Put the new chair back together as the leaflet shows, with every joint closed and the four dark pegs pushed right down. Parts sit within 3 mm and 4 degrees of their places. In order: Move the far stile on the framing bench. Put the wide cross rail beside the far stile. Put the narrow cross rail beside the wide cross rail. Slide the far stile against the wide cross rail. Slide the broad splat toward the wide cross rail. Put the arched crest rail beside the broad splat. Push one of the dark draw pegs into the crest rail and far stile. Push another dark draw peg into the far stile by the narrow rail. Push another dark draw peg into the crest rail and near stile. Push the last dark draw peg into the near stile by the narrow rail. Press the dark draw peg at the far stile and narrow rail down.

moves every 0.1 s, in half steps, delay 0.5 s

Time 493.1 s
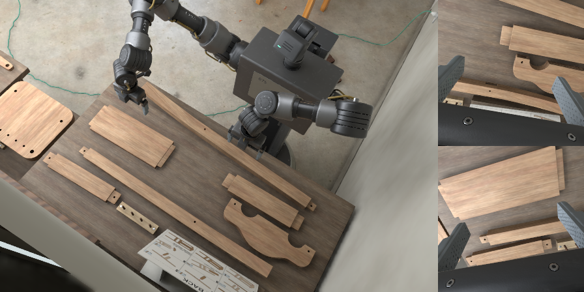C565 R437816438500600500585500447110e453733498 L543804391500600500585500447110e606716378

hold
R500496500 L500496500
R500488500e500488500 L500488500e500488500
R500474500e500474500 L500474500e500474500
R502460501e500460500 L502462501e500460500
R502450501e502454501 L502450501e502454501
R502444501e504448500 L502442501e503450503
R500444500e504450500 L500444500e503450503
R500452500e500454500 L500454500e499454502
R500456500e498456499 L500458500e498456499
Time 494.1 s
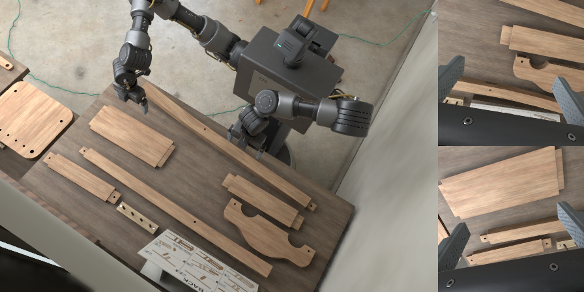C565 R437813438500600500584500447110e453729498 L543800391500600500585500447110e606712378

R500456500e500454500 L500456500e500454500
R500454500e500454500 L500452500e500454500
R500452500e500454500 L502452501e502454501
R503454499e500456500 L502456501e500456500
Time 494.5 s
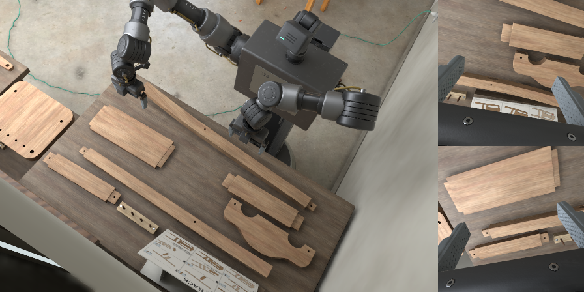C565 R437802438500600500584500446110e453719498 L543790391500600500585500447110e606702379

R501456498e500456500 L500456500e500456500
R500456500e500456500 L500456500e498456499
R500454500e500454500 L500454500e500454500
R500454500e500454500 L500456500e500454500
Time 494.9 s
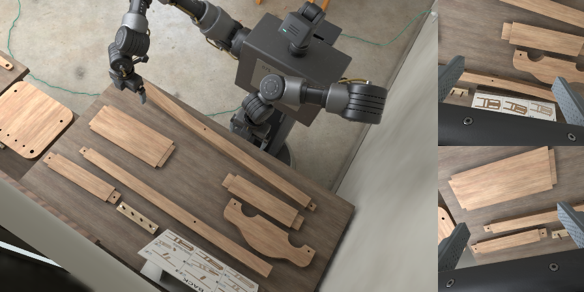C565 R437793438500600500584500447110e453710498 L543781391500600500585500447110e606694379

R502454501e500454500 L500456500e500454500
R500456500e498456499 L502456501e499456497
R500460500e497458501 L503460499e497456497
R500470500e494462499 L501470498e496462494
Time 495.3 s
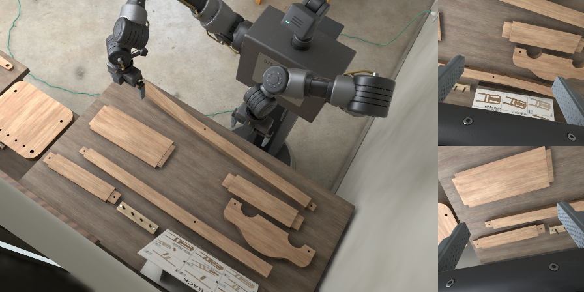C565 R437785438500600500584500447110e453701498 L543772391500600500585500447110e606685379

R500482500e496476500 L500482500e497476497
R500494500
L500498500
hold
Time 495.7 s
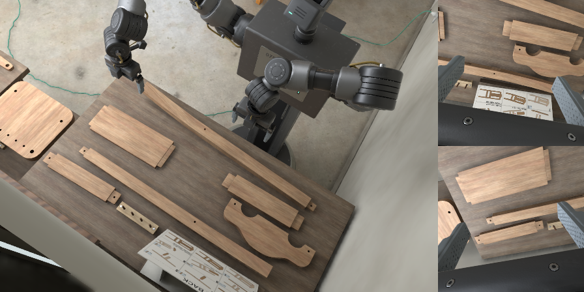C565 R437776438500600500584500447110e453693498 L543764391500600500585500447110e606676378

hold
hold
hold
R498500505
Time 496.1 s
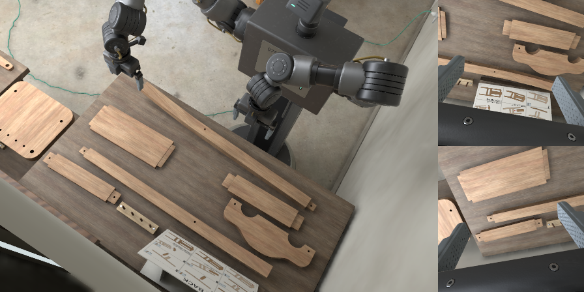C565 R437773438500600500585500447110e453690498 L543761391500600500585500447110e606673378

R489504515498498499500
R482508525497496501500
R475510537496492500500
R473516547496490500500e494514548
R470524559494488499500e494520558
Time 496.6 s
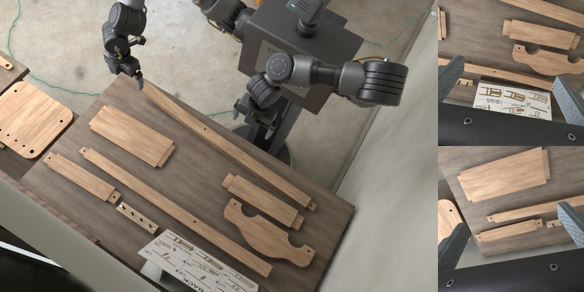C565 R437773438500600500585500447110e453690498 L543761391500600500585500447110e606673378

R469532565494486499500e492528567
R471542570493484497500e489540574
R474554574493480497500e487550578
R482570575491476496500e486562581
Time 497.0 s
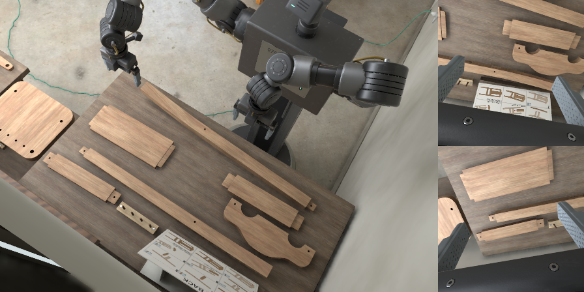C565 R433775445500600498587499450110e451693505 L543761391500600500585500447110e606673378

R493584571489470495500e486576581
R507596562488464492500e486590577
R523608552486458492500e487602569
R542620534484452491500e486612557
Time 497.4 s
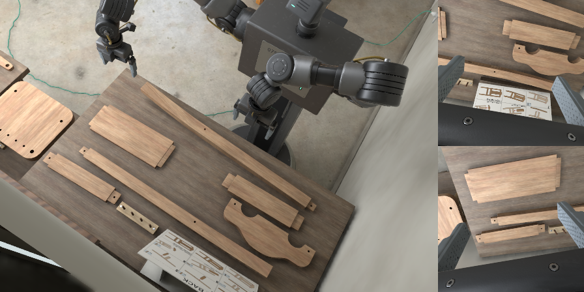C565 R427783458502600493592495460110e449700519 L543761391500600500585500447110e606673378

R558626513481446489500e485622539
R578630491479438488500e483630528
R594630470474432490500e484640511
R613624447471424491500
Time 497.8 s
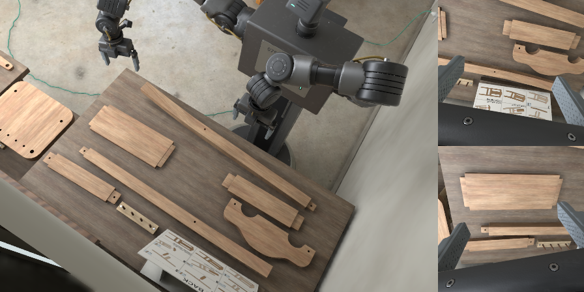C565 R428801470510598485598488484110e447717535 L543761391500600500585500447110e606673378

R631614427468416494500e484642462
R647600416464410497500e484634438
R652580408461406500500e486622417
R659564404457400503500e487608396
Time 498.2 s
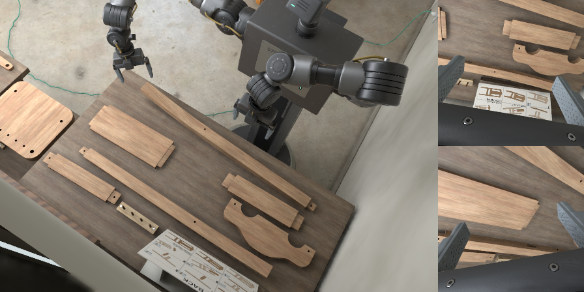C565 R441826470524594478595481525110e444742541 L543761391500600500585500447110e606673378

R661548407454396506500e491592378
R660532416452394509500e493572363
R652520428450392513500e499554355
R644512441451390516500e503536346
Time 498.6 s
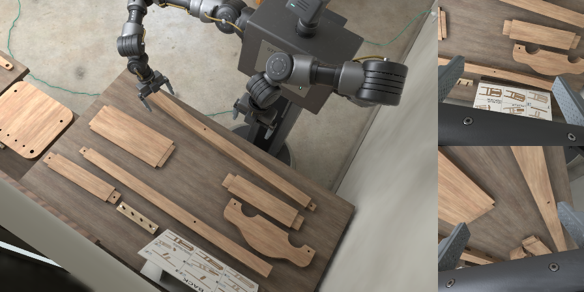C565 R468847454541588476563492577110e441769530 L543761391500600500585500447110e606673378

R628506458452390518500e509514342
R608504474454390521500e514496344
R587504486455390522500e521480350
R568504495459394523500e526466356
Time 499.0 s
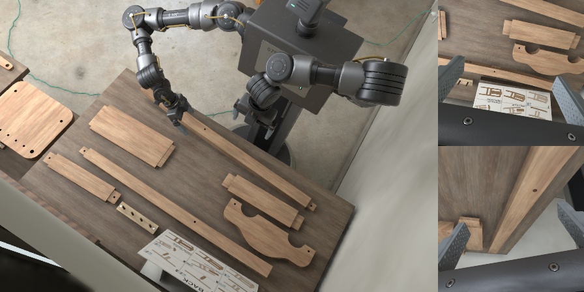C565 R499854437552584482496523597110e439784504 L543761391500600500585500447110e606673378

R547504503463398525500e534454364
R525506507468402527500e537444372
R505508509473408527500e539440388
R490506509477414527500e542438400
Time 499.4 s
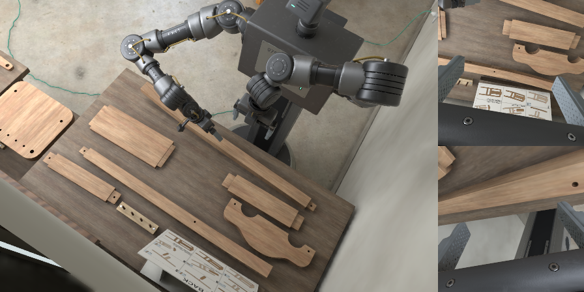C565 R521856431549587494430543557110e441785474 L543761391500600500585500447110e606673378

R479504508480422526500e540436415
R472502505484428526500e544436421
R464500502487436525500e542442435
R462498501489444524500e538446445
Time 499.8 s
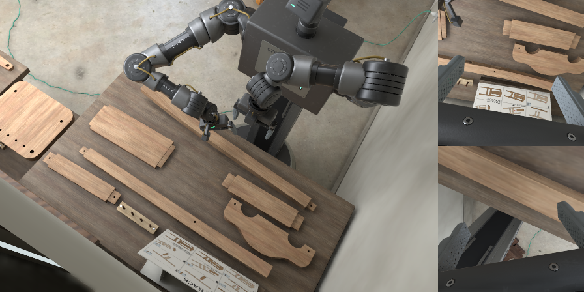C565 R527857431534594501406534490110e448775449 L543761391500600500585500447110e606673378

R463496499493452521500e536452454
R468494499495460517500e530456463
R472494499496470514500e524468476
R480496500498480510500e516480483
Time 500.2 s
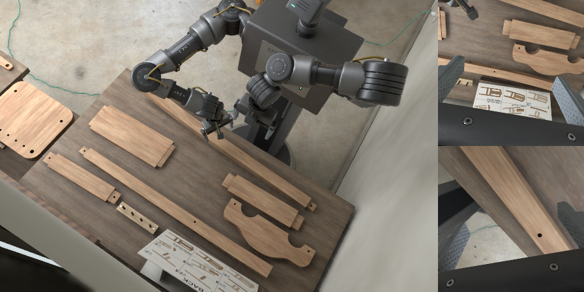C565 R522857432515599502420514442110e456763433 L543761391500600500585500447110e606673378

R487498499499488506500e511488490
hold
hold
hold
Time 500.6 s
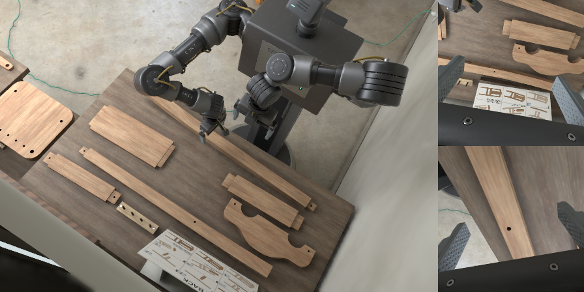C565 R516857432503600500438502421110e461755426 L543760391500600500585500447110e606673378

R517518497500500500466e505538498
R536538494e525564487
R554558491500502500500e546580475
R562566488
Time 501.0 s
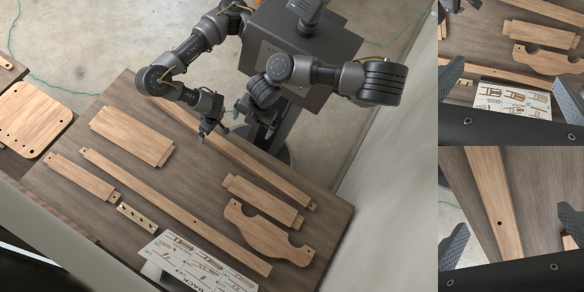C565 R514856432500600500443500418110e463753425 L543761391500600500585500447110e606673378

R561572490
R552570492497500501500e544584493
R533566495e522584514
R516562498
